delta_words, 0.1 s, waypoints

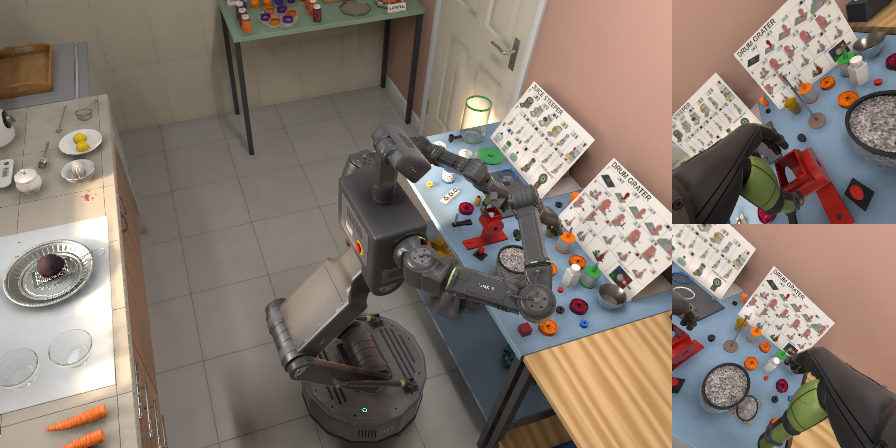R 614 1268 1184, 0 100 0, 93 0 37, 96, tips 15 -12 123, 21 106 124, 4 106 125, -13 107 122, -28 104 102. L 560 1408 1421, 0 100 0, -95 0 -31, 63, tips 15 -8 125, 24 -86 125, 6 -86 126, -10 -41 66, -22 -39 59. Base. Camera 1569, 0 72 69, 100 0 0

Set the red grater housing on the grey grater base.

R right 1 tipaway 0 L down 10 away 1 tipaway 0 close 11t500494500i500507500m500507500r500501500l500500501
